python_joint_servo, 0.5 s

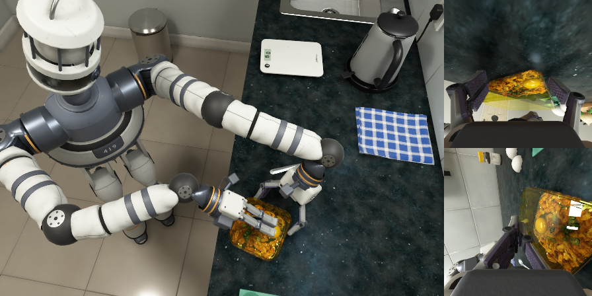R joints 108 -5 95 72 42 48 -33, 563 218 987, 71 57 -43, -34 -26 -90, 0. L joints 128 3 -50 43 72 -100 58, 536 270 929, 1 -54 -84, 100 3 -1, 110. Torso joints 414. Camera 693 -20 1766, -42 30 -86, 58 81 0
right.servo_j([1.884, -0.087, 1.653, 1.255, 0.734, 0.837, -0.584])
right.gripper.move(0.000)
left.servo_j([2.230, 0.058, -0.867, 0.743, 1.249, -1.748, 1.016])
left.gripper.move(0.110)
torso.move(0.414)

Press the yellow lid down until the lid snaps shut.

right.servo_j([1.864, -0.112, 1.635, 1.194, 0.712, 0.791, -0.589])
left.servo_j([2.238, 0.055, -0.867, 0.750, 1.248, -1.750, 1.013])
torso.move(0.413)
